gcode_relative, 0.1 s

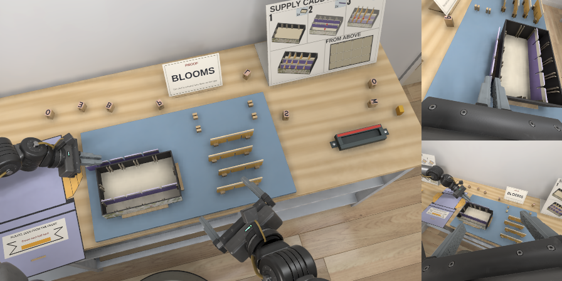R 394 -94 1260, 52 65 -55, 84 -50 20, 110. L 490 345 897, 36 -61 -71, -86 -50 0, 7. Base. Camera 209 -121 2072, 35 11 -93, 29 -96 -1

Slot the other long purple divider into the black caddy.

T2 G91 G1 X0.5 Y-0.4 Z-0.1 A0.1 B-0.2 C0.1 S8.3
